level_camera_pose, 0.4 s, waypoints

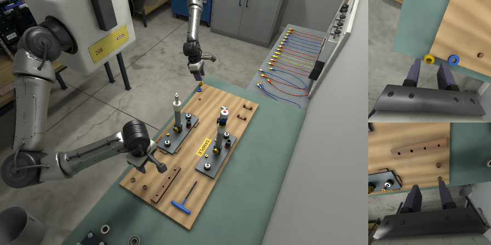R -151 705 391, 0 100 1, -52 1 -86, 40. L 82 805 1013, 29 95 -11, -35 -1 -94, 39. Base. Camera 865, -1 77 64, 100 1 0
R462676348500600501448501414040 L520701503529595489465499406039 B500500500

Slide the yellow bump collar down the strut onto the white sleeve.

R462676348500600501449501414040 L519703504525597493472500404035
